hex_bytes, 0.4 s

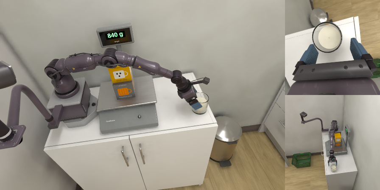R 181 663 634, 52 86 1, 1 1 -100, 94. Camera 758, -9 68 72, 99 13 0

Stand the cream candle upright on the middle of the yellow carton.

84F7EB7AD84D86A80C002
